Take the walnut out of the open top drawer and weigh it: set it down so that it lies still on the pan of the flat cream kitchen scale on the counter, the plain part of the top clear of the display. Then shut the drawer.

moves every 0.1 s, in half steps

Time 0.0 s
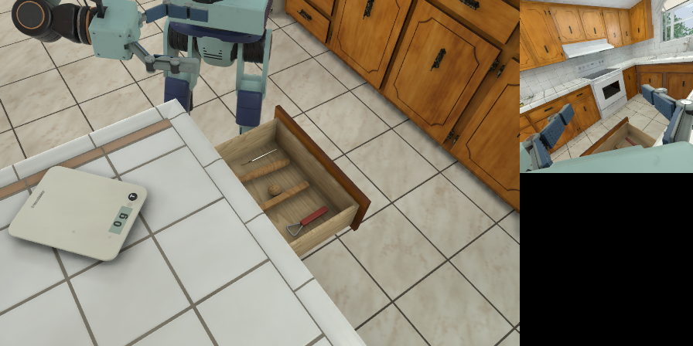C554 R475614406600507497497498400138e419555476

hold
R502506501
R506516502500500500460
R513532506500504503460
R521550509503506505460
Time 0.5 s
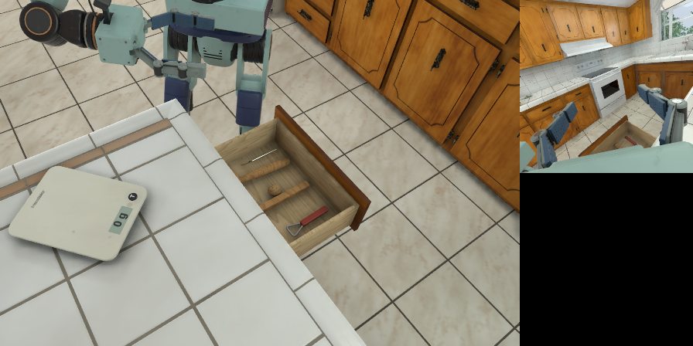C554 R477619407600508495495498400122e419556476

R527566511508512512460
R531580512511520519460
R533582513511526524460
R530580514513526526472
R528580512514526524500
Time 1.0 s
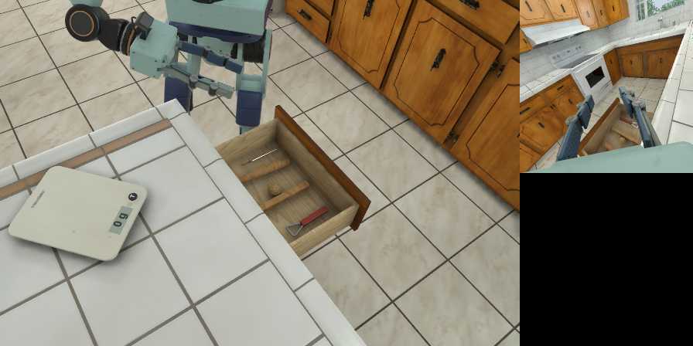C554 R486640410594527477475506403058e423551478

R530580511514526524500
R531580512515526527500
R530578511513526526500
R528578512513526526500
R528580512513526526500
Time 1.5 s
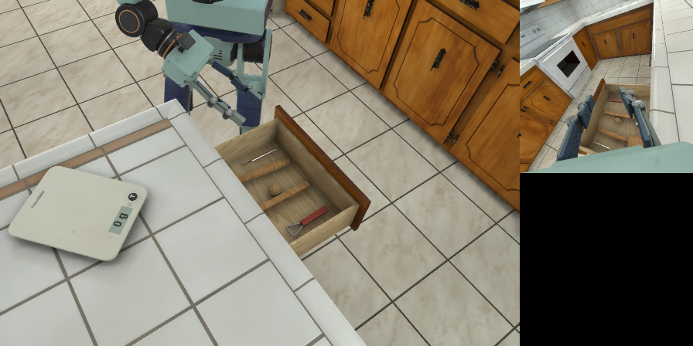C554 R494663413577550461450509414058e429548477

R530580514513526526500
R530578514514526524500
R530574514515526522500
R530576514514526524500
R527576511513526523500
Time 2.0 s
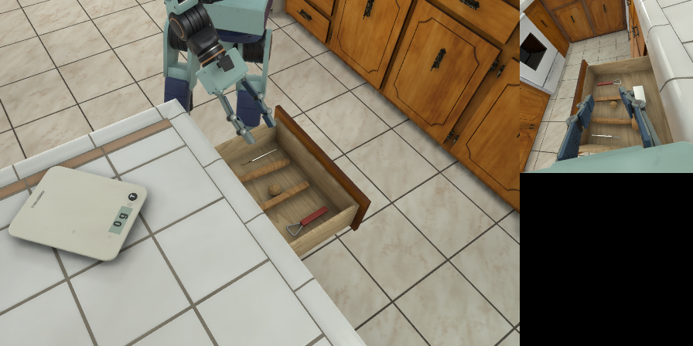C554 R503684417554570453430507429058e441550466

R527578508513528523500
R525578507513524523500e633524445
R524572501509518517500e646530457
R521566496504512511500e658536472
R520564491502508507500e652546482
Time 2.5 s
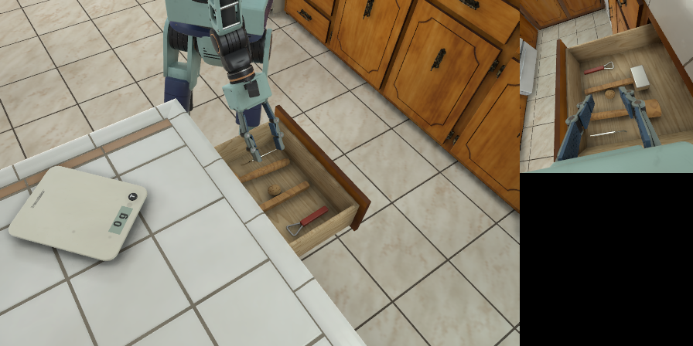C554 R509705419535581453419501442058e476559452

R521564486e615556481
R517558485e571556477
R509540489499502502500
R505522494
hold
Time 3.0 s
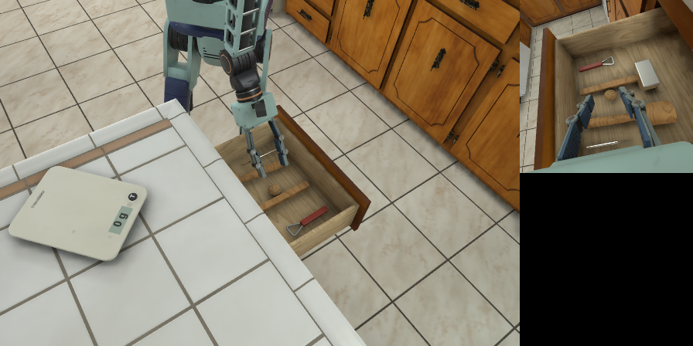C554 R512716416533581452418500443058e494571447

R501502498
hold
hold
R501506498
R501514496
R502528491e517528488
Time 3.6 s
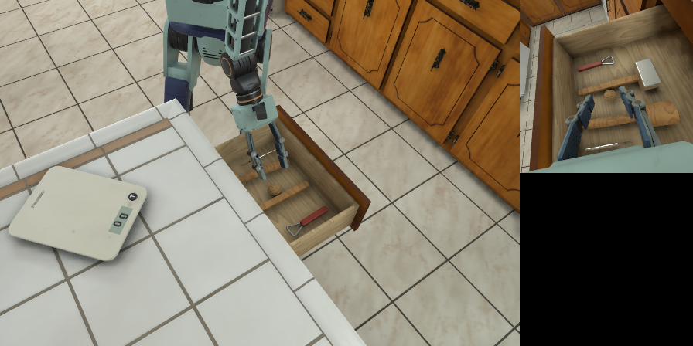C554 R512718415533581452418500443058e495573446

R503540487e522540485
R505550484500502500500e526550483
R506552482e525552484
R507544485e524546489
R506536489e519536492
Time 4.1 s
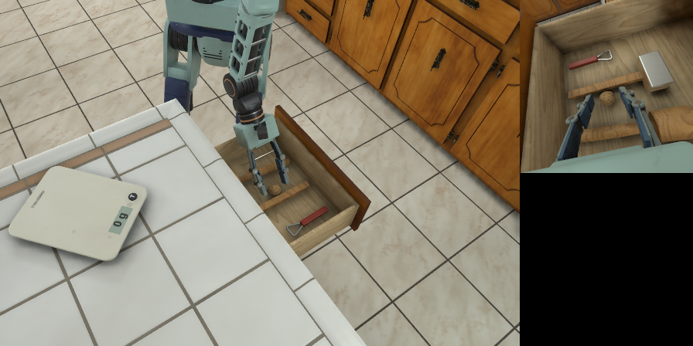C554 R514731411533581452417500444058e501586442

R503524492e514524496
R504516495
R502506497
hold
R499500502500500500460
